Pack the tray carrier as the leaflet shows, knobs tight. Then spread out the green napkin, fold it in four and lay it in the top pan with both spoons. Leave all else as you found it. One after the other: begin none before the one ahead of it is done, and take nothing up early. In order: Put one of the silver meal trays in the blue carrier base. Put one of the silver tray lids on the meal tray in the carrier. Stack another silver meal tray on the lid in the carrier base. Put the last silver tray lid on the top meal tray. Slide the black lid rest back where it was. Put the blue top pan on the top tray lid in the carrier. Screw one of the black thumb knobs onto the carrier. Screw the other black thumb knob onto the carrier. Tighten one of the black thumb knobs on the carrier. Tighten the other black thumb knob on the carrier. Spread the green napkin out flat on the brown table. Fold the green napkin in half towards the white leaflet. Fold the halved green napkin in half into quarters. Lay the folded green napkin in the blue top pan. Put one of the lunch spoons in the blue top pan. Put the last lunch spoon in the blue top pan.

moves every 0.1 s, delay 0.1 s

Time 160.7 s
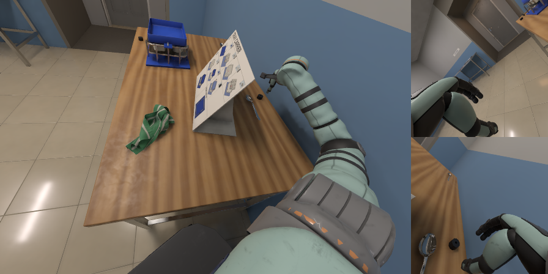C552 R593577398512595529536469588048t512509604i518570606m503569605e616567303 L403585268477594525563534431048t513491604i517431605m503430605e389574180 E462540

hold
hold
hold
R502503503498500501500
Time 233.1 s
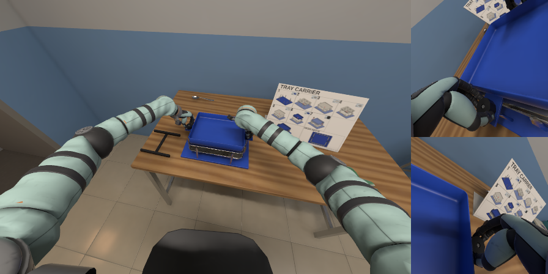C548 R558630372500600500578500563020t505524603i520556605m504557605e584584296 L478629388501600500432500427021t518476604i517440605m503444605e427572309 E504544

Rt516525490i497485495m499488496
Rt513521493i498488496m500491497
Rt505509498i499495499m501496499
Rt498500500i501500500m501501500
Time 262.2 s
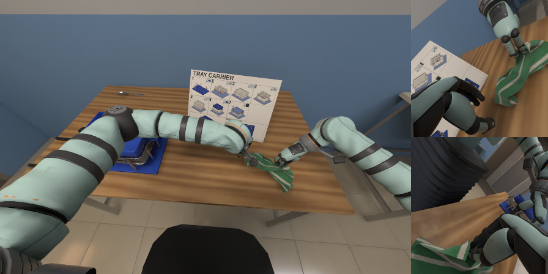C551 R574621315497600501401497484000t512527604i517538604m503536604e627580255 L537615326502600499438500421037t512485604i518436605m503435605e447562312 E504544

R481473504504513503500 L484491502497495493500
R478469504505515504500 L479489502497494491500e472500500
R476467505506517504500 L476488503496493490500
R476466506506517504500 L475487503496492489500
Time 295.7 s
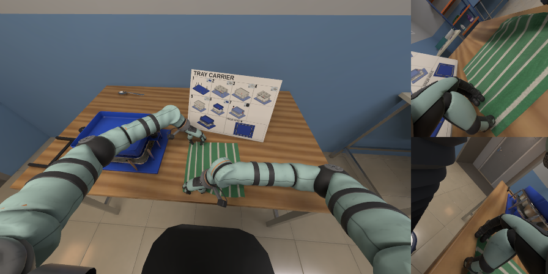C551 R492641294500600500400500506038t512513605i518564605m503564605e588592287 L490641356500600500400500503033t514483604i518438606m504437605e424580302 E504544

R507484501500506500500i500504500 L499483498500495500500i500494500e489488501
R513485504500510500500i500503500 L496484493501491501500e483488499
R519488507500514500500 L494488490500486500500
R522491509500517500500 L493491489500483500500
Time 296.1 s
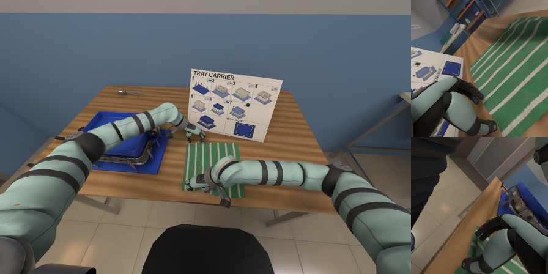C551 R497635296500600500402500521045t513511604i518568605m504568606e593590285 L488636354500600500401500489044t513489605i518432606m504432606e416576301 E504544

R523492512500518500500 L493491489500483500500
R523492512500518500500 L494491489500483500500
R523492511500518499500 L494491489500483500500
R523491511500518499500 L494491488499483500500
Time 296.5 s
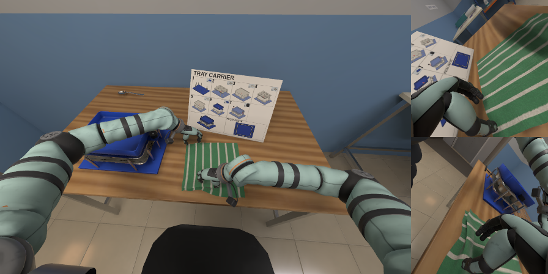C551 R507632301500600500412500547045t513510604i518568605m504568606e601590280 L485632349500600501407500463044t513489605i518432606m504432606e407571298 E504544

R523491511500517500500 L493491488499482500500
R523491511501517500500 L493491489500482500500
R523491511500518500500 L494491489500483499500
R523491511500518500500 L494491489500483499500
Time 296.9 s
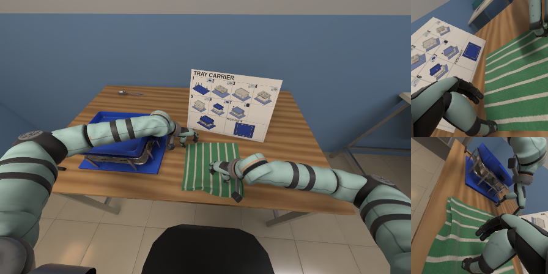C551 R516629306500600500425500566045t513510604i518568605m504568606e606589277 L482629345500600500418500442044t513489605i518432606m504432606e402569296 E504544

R523492512500518499500 L493492489499482500500
R523492512500517499500 L494492488499482500500
R523491511501517500500 L493491488500482500500
R523491511501518500500 L493491489500483500500
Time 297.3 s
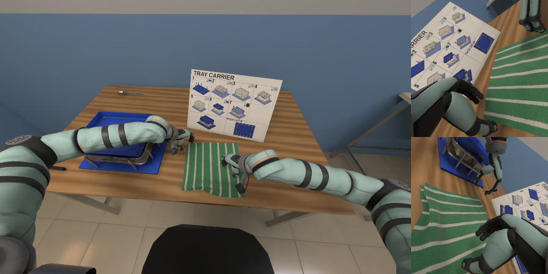C551 R528625313499600500449500586045t513510604i518568605m504568606e612586273 L479625340500600500440500420044t513489605i518432606m504432606e397569292 E504544

R523491511500518499500 L494491489500483500500
R522491511500517499500 L494491489500482500500
R522491511500517500500 L493491489500482500500e500498501
R523491511500518500500 L493491489500483500500
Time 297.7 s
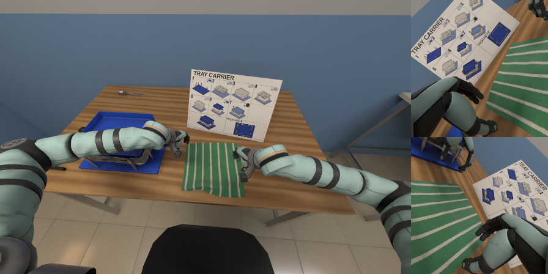C551 R538621318500600500474500597045t513510604i518568605m504568606e615584272 L476622335500600501463501407044t513489605i518432606m504432606e396569291 E504544

R523491511501518499500 L494491489500483500500
R521491511501517499500 L494491489499483500500
R519492510500515500500 L495492490499485501500
R515494507500511500500 L496494493500489501500
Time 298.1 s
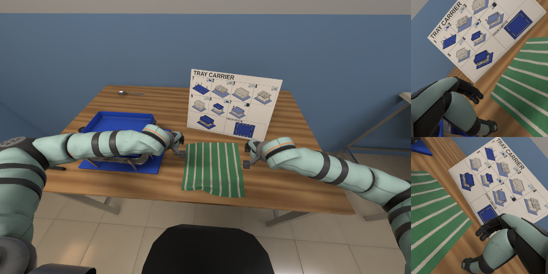C551 R547618323500600500499500600045t513510604i518568605m504568606e617581272 L473618331500600500487500401044t513489605i518432606m504432606e397569292 E504544

R509496504500507500500 L497496495500493500500
R504497501500504499500
hold
R500499499
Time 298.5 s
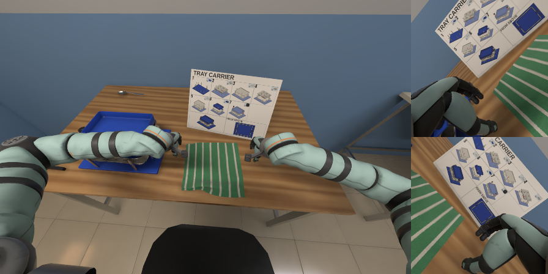C551 R550617325500600500507500600045t513510604i518568605m504568606e617581272 L473617330500600500493500400044t513489605i518432606m504432606e397569292 E504544

hold
Rm500501500 Lt500501500m500499500
R498499498500498500500 L501499499
R495500496500496500500 L501500500500502500500
R490501494500492500500 L502501502500505500500
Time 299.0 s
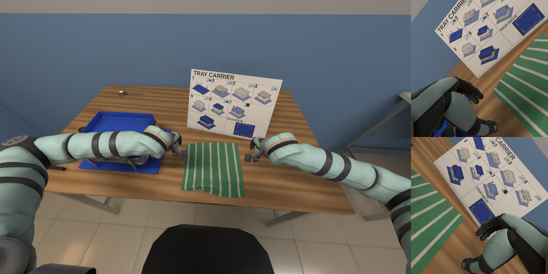C551 R549617324500600500505500600045t513510604i518568605m504569606e617581272 L473617330500600500493500400045t513490605i518432606m504432606e397569292 E504544

R484501492500487500500 L503501503500508500500
R481502490500484500500 L505502505500511500500
R480503489500483501500 L506503506500513500500
R479504489500483501500 L506503506500513500500
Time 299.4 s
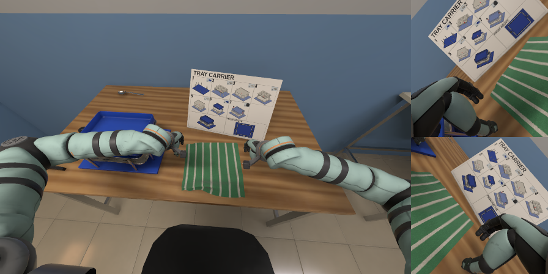C551 R542619321501600500484500599045t513510604i518568605m504569605e616583272 L475619332500600500479500402045t513490605i518432606m504432606e397569292 E504544

R479503488500483500500 L506503506500513500500
R479503488500482500500 L506504507501514500500
R478503489500482501500 L506504507501514499500
R478503489500483501500 L506503507500514499500
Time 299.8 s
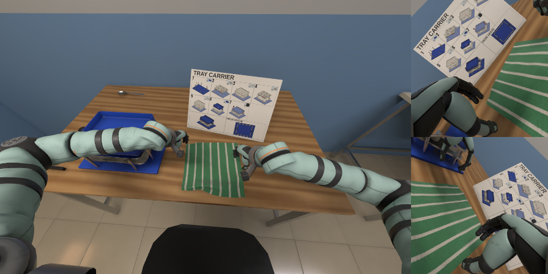C551 R533621316500600500458500591045t513510604i518568605m504569605e614584273 L477621336500600500459500409045t513490605i518432606m504432606e397569292 E504544

R479503489500483500500 L506503506500514500500
R479503489500482500500 L506503506500514500500
R479503489500482500500 L506503507500514500500
R479504488500482501500 L507503507500513500500
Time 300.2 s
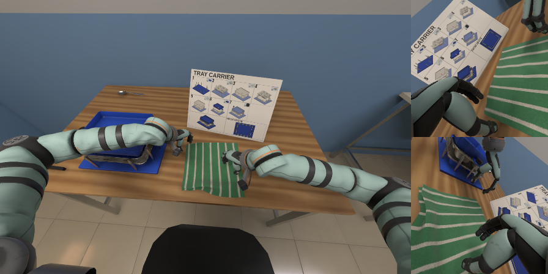C551 R524623311500600500436500577045t513510604i518568605m504569605e610586276 L480623339500600500440500420045t513490605i518432606m504432606e398569293 E504544

R479503488500483501500 L507503506500513500500
R479503489500483500500 L506504506501514499500
R480503489500482500500 L506503507501514499500
R479503488499482500500 L506503507500514500500
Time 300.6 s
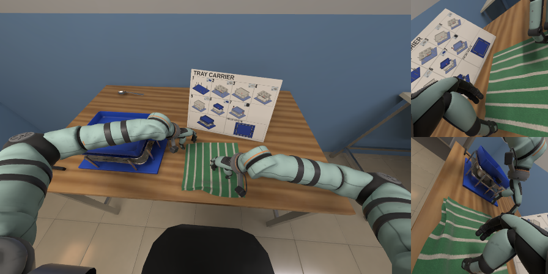C551 R514625307500600501418500557045t513510604i518568605m504569605e605587280 L483626342500600500425500434045t513490605i518432606m504431606e401568295 E504544

R479503489499483500500 L507503506500514500500e510496508
R479503489500483501500 L507503506500514500500
R479503489500482501500 L506503506500514500500
R479503488500482500500 L506503506501514500500
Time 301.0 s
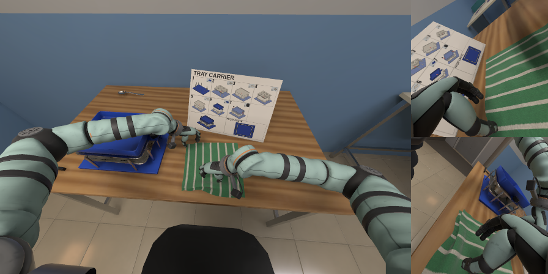C551 R506627303500600500407500536045t513510604i518568605m504569605e600587283 L485628345500600500414500449045t513490605i518432606m504431606e404567298 E504544

R479503488500483500500 L506504507501514500500
R480504489500483500500 L506508505500513500500
R481506490500483500500 L505512503500511500500
R484513493500484500500 L502517501500509500500
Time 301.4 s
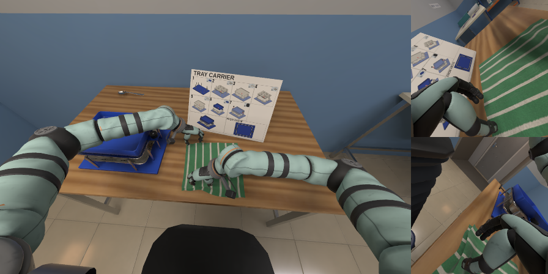C551 R496630297500600500400500506045t513510604i518568605m504569605e590587289 L488631349500600500405500470045t513490605i518432606m504431606e410571300 E504544

R489521496500487501500 L500519500501507500500
R493521498500491501500 L500516499501505500500
R496516499500494500500 L501510499500503501500
R499508500500496500500 L501505499500501501500
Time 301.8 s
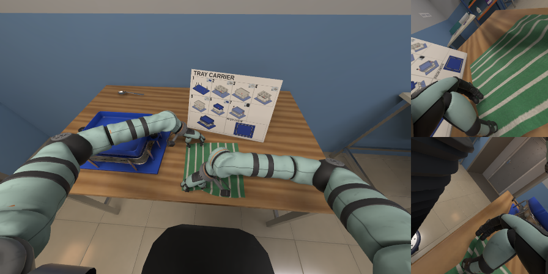C551 R491638296500600500401500488045t513510604i518568605m504569605e585590289 L489639349501600500402500480045t513490605i518432606m504431606e414576300 E504544

hold
hold
hold
hold
L500498499
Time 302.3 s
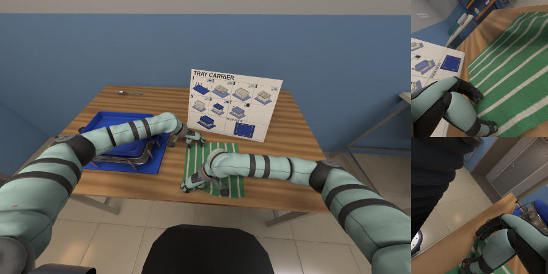C551 R491640296500600500401500485045t513510604i518568605m504569605e585590289 L489640349500600500402500480045t513490605i518432606m504431606e414576300 E504544

R501498499 L500497499
hold
hold
R504499499 L501500499
R508499499
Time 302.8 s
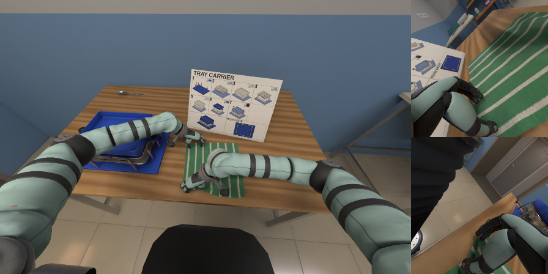C551 R491640296500600500401500485045t513510604i518568605m504569605e586590289 L489640349500600500402500480045t513490605i518432606m504431606e414576300 E504544

R511499499 L500501499
R513500499 L500502498
R511502499 L501503498
R508503500 L501502499
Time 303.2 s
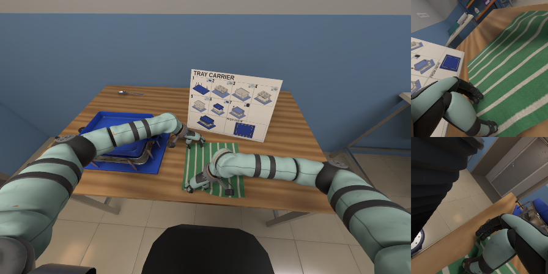C551 R496640296500600500401500485045t513510604i518568605m504569605e590590287 L489641349500600500402500480045t513490605i518432606m504431606e414577300 E504544

R505504500 L500502499
R502504499 Lm500499500
R500503498 L500502500i500499500
R500503496 L500502501500501500500
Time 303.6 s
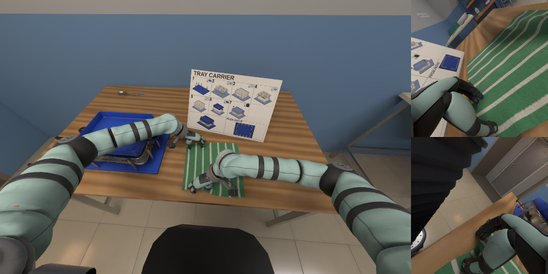C551 R498642297499600500401499486046t513510604i518568605m503569605e591591287 L489642350500600500402500480045t513490605i518432606m504432605e414578300 E504544

R500503494500499499500 L500502502
R499502493 L499502503500501500500t499499500
R499502492 L499502503500501500500t498499500
R499502492499498500500 L500502504500501500500m499499501
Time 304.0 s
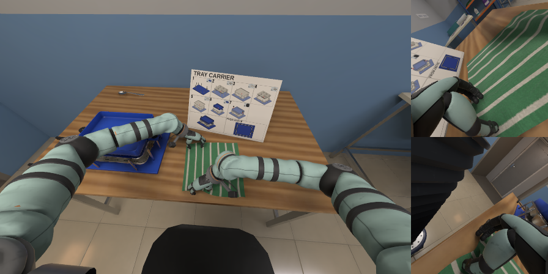C551 R497642295500600501401500485045t512510604i518568605m503567605e591591286 L489642351500600500402500482046t514491605i518432606m504432605e415578301 E504544

R499502492 L500502504500501500500t497499500
R498502492t502500501 L500502503500501500500m499498501
R499502493500499499500i500501500 L499502502i500499499
R499502494t503501501 L499502502500501500500
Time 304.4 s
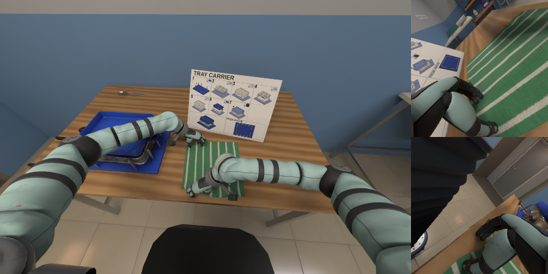C551 R497642292500600500401500483047t511509604i517568605m504568605e590591286 L489642352500600500401500483046t513490605i518431606m503432605e417578301 E504544

Rt504502500 Lt498499500
hold
Ri501501500m500501500 Li500501501
Rt503502500 Lm500497501
R500501498t503502500m500502501 Lt499499500
R500497498 L500499500
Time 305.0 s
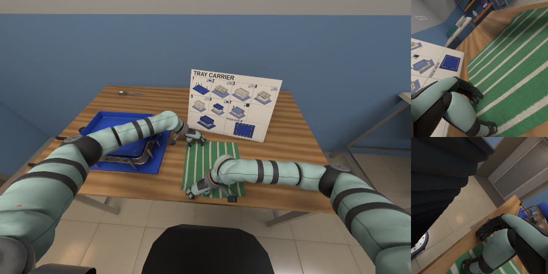C551 R496642291500600501402500483047t512509605i518568605m504568605e590591286 L489642353500600500401500484046t512490605i518431605m503432605e417578301 E504544

R501490499t501504500i500498500m500498500 L500494500
R502484501500501501500t499503500m500498500 L500488499t500499500m500498500
R504481502500504501500t499508499i499494500m500496499 L500483498501499500500t501497500i500503500m500503500
R509485504500509500500t499501500i500498500 L499484496501496500500i500502500m500502499
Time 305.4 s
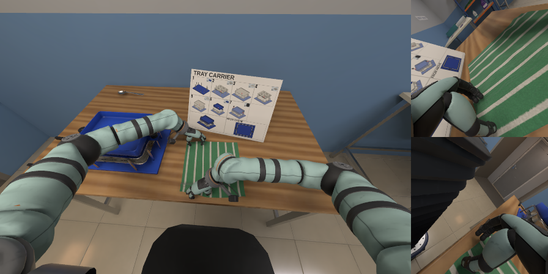C551 R497637291500600500401500484042t514513605i518567605m504567606e592588287 L489639352500600500401500483046t511489605i518432606m503429606e415576301 E504544

R513492506500514500500t499505500i500496500m500497500 L498488494500492500500t502491499i500506499m500504499
R515494508500517500500t499498500i500501500m500499500 L497491492500489500500t501498500i500502500m500504500
R516494510500517500500i500501500 L495493491500488500500t501494499i500505499m500503499e487488498
R517494510500517500500i500501500 L494494490500487500500t500503500i500499500m500502500e488488497
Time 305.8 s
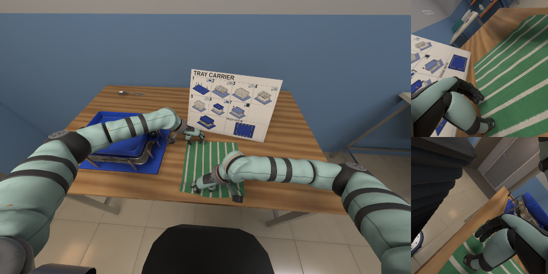C551 R503633295500600500400500506036t513516604i518564605m504565605e599588284 L488634350500600500404500471036t513484604i518436605m503434605e410571300 E504544

R517495509500518500500 L495493489500486500500
R516494509500518500500 L495493489499486500500
R516494509500517500500 L495494490499486500500
R516494510500518500500 L495494490500486500500
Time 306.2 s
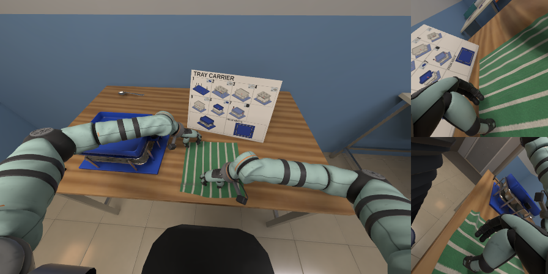C551 R510632300500600500405500532038t513514604i518565605m504565605e605588279 L485632346500600500413500451038t513486604i518436605m503435605e404568298 E504544

R516495510500518499500 L495494490500486500500
R516494509501518499500 L494494490500486500500
R516494509501517500500 L495493490500486500500
R517494509500517500500 L495493489499486500500
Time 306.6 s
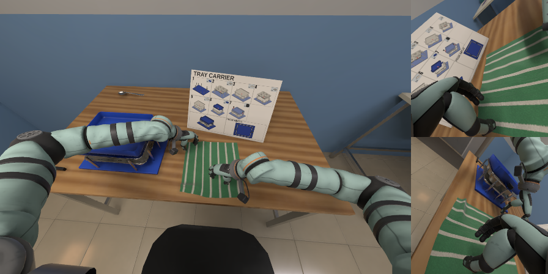C551 R517630305500600500418500557038t513514604i518565605m504565605e609588275 L483630342500600500425500434038t513486604i518436605m503435605e400569295 E504544

R516494509500518500500 L495494490499486500500
R516494510500518500500 L495494491500486500500
R516494510500517500500 L495493490500486500500
R516494509501517499500 L494493490500486500500
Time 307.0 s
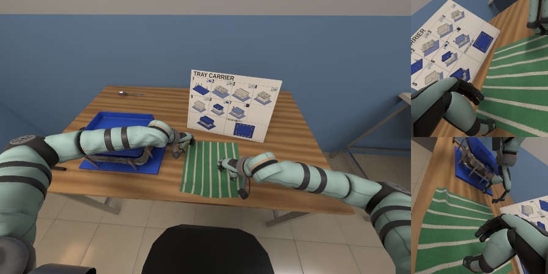C551 R524627309499600499436500577038t513514604i518565605m504565605e612588272 L481628338500600500441500419038t513486604i518436605m503435605e398570293 E504544

R516494509501518499500 L494494490500486500500
R516494509500518500500 L495494490500487500500
R516494510500518500500 L495493490500487501500
R516494510500518499500 L495494490500486501500
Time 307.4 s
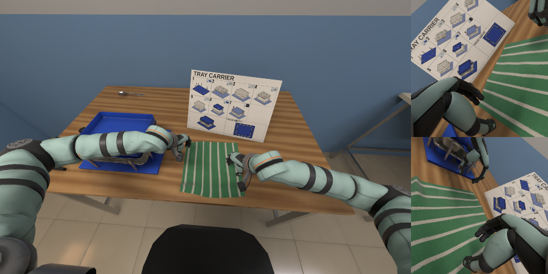C551 R532625314499600500460500591038t513514604i518565605m504565605e613589271 L478625334500600500459500409038t513486604i518436605m503435605e397571291 E504544

R516494509500517499500 L495494490500486500500
R516493509501517500500 L495494490500486500500
R516494509501517500500 L495494490500487500500
R515494509500517500500 L496494491500488500500
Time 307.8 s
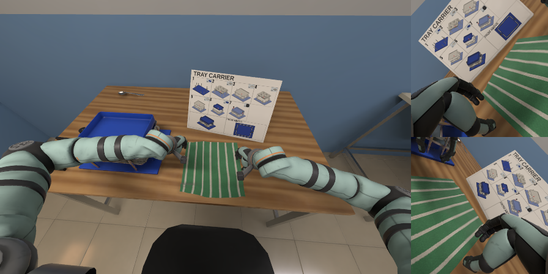C551 R539623319500600500485500599038t513514604i518565605m504565605e613589271 L476623330500600500480500402038t513486604i518436605m503435605e398573291 E504544

R513495508500515499500 L497495493500490501500
R509496505500510499500 L498496495500494501500
R506497503500506500500 L498497496500496500500
R503497501500503500500
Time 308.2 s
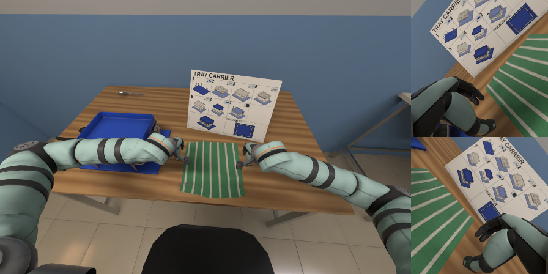C551 R544622322500600500505500600038t513514604i518565605m504565605e612589271 L475621327500600500493500400038t513486604i518436605m503435605e399573292 E504544

R500498499
hold
hold
R497502500501500500500 L505504498e505502504
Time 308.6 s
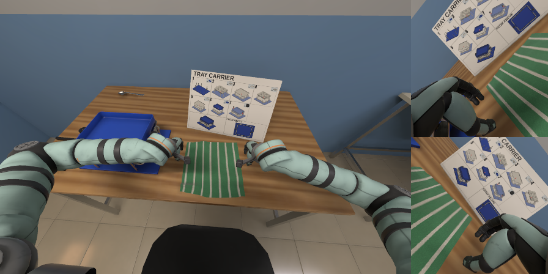C551 R544621322500600500506500600038t513514604i518565605m504565605e612589272 L474621327500600500494500400038t513486604i518436605m503435605e399573292 E504544

R493507500 L510510497
R488514501501501500500 L514519496501501500500
R483519502502501500500 L517526495502501500500
R485523502502500499500 L513530496
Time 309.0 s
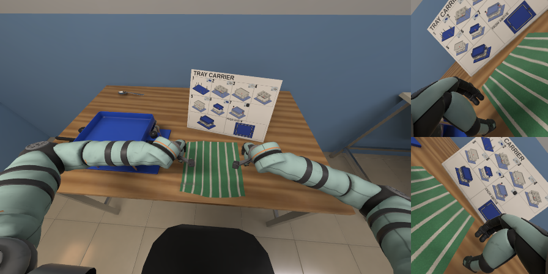C551 R540626323500600501507499600038t513514604i518565605m504565605e607594272 L479628326500600501493501400038t513486604i518436605m503435605e404580293 E504544

R490524501 L506528497
R495523499501500500500 L502522498
R498520499 L501516498
R500515499e500501498 L500511499501500500500
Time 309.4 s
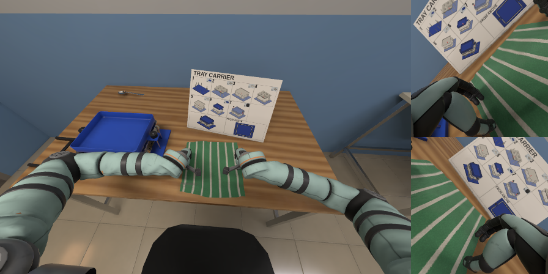C551 R536637324501600503507497600038t513514604i518565605m504565605e604598270 L482640325500600502493502400038t513486604i518436605m503435605e407586291 E504544

R501511499 L500508499t500498500i500502500m500503500
R501507499 L500503499t500495500i500504500m500505500
R500506499 Lt500496500i500504500
Lt501496500i500504500m500505500
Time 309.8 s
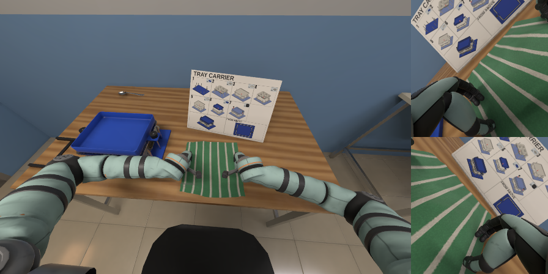C551 R536642324501600503507497600038t513514604i518565605m504565605e604599271 L482642326500600502493502400034t512485604i518438605m503439605e407587291 E504544

Rt500502500i500497500m500497500 L499503501i500504500m500505500
R500503501t500504501i500495500m500495500 Li500504500m500505500
Ri500495500 Lt500501500i500504500m500505500
Ri500495500m500495500 Li500504500m500505500
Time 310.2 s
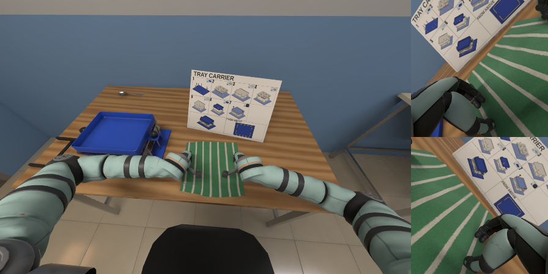C551 R536642325500600502507498600034t512514604i518561605m504561605e604598271 L482642326500600502493502400028t512485604i518443605m503444605e407587292 E504544

Rt501505500i500495500m500495500 Li500504500m500505500
Rt501506500i500495500m500495500 Lt500500501i500504500m500505500
Rt501503500i500495500m500495500 Li500504500m500505500
Rt501501500i500495500m500495500 Li500504500m500505500
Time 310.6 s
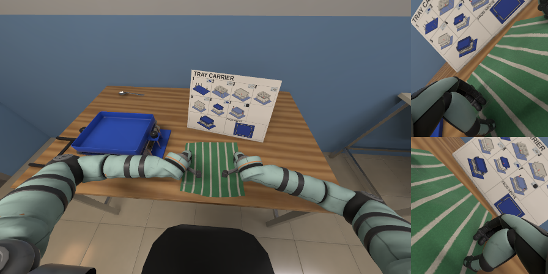C551 R536642325500600502507498600029t512515605i518556605m504556605e604598271 L482642326500600502493502400025t513486604i518447605m503450605e407587292 E504544

Ri500495500m500495500 Li500505500m500505500
Ri500495500m500495500 Li500505500m500505500
Rt501502500i500494500m500495500 Li500505500m500505500
Ri500494500m500495500 Li500505500m500505500
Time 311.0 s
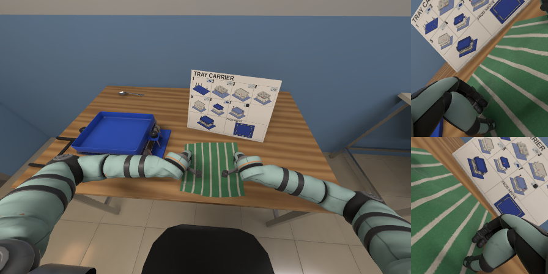C551 R536642325500600502507498600024t512514605i518550606m504550605e604598271 L482642326500600502493502400019t512486604i518452605m503456605e407587292 E504544

Ri500494500m500495500 Li500505500m500505500
Ri500494499m500495500 Li500506499
Ri500493498m500495500 Li500505498
Ri500494498m500495500 Lt500491499i500503499m500501499
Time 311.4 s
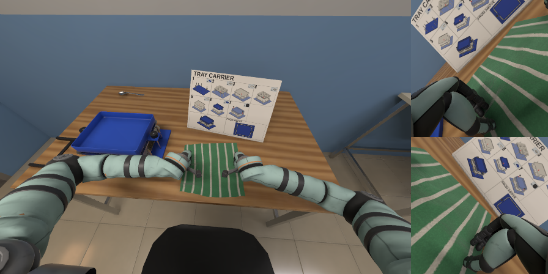C551 R536642325500600502507498600017t512514605i518543605m504544606e604598271 L482642326500600502493502400013t513486605i518459605m503462605e407587291 E504544

Rt501505500i500498500 Lt501487498i499503498m500502498
Rt501510499i500499500m500499499 Lt501485498i499504499m500503499
Rt502515498i499496498m500497498
Rt502516498i499494498m500496498 Lt501492499i500503499
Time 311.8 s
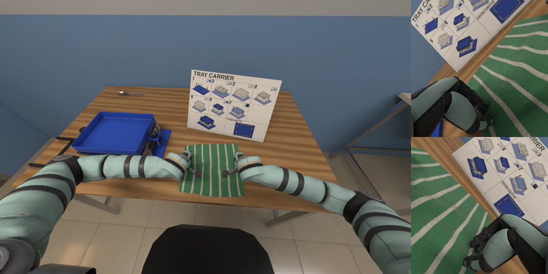C551 R536642325501600502507498600011t512516604i518539604m504541605e604598271 L482642326500600502493502400000t513476603i517463603m503464604e407587291 E504544

Rt502513498m500496499
Lt501492498
Rt501506499i500497499m500498500 Li500504498
Rt501506499m500498500
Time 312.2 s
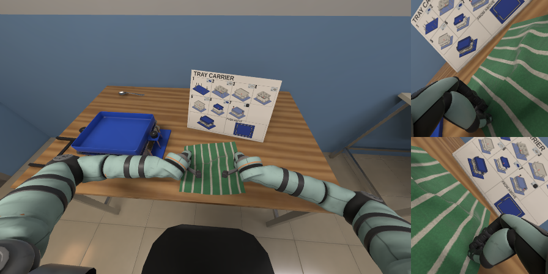C551 R536642325501600503507497600000t513528603i518535603m503536604e604599271 L482642326500600502493502400000t513476603i518464603m503465604e407587291 E504544

Rt501506499
Rt501506499 Lt501491498
Rt501506499
Rt501508498i498496498m501499499 L500502500t501489498i498505498m501502499
R501498500t502514495i498492496m501497498 L500498500t501483496i498509496m501504498
R501492500t502515495i498491495 L500493500t502482495i498510495e499494503
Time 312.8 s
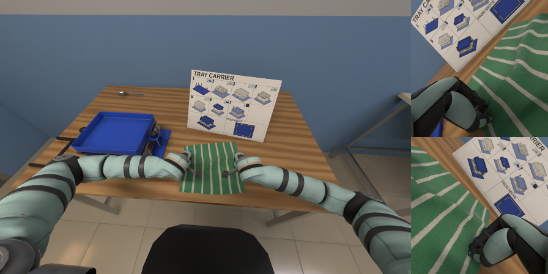C551 R536642324501600502507497600000t512529603i517536603m504535604e604598271 L482642326500600502493502400000t513475604i517463604m504464605e407587291 E504544

R500483500 L500484500t502482494i499511494m500505497e498490505
R500478498m499497498 L500477498t502482494
R500480497 L500479497
R500486498t502515495 L500486498
